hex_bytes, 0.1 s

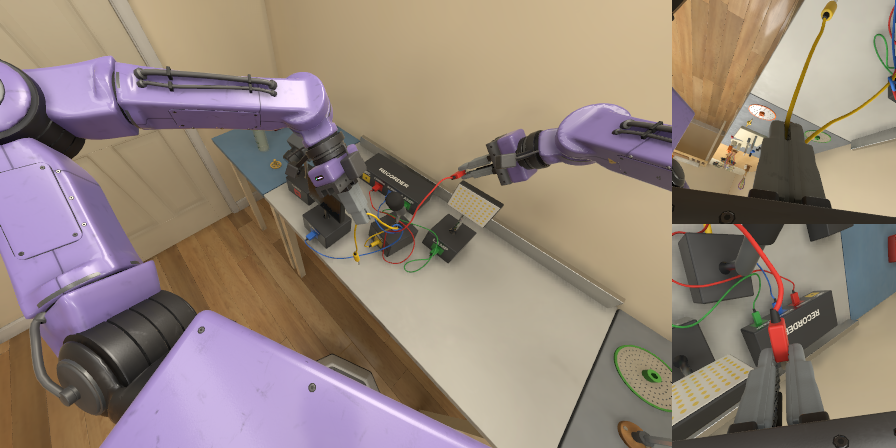R 319 379 433, -41 77 49, -45 -64 62, 11. L 50 347 269, 47 76 -44, 53 16 83, 3. Base. Camera 710, 0 81 58, 100 0 0

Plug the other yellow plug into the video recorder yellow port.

800800800800800800FEB800800800800800800FFF800800800
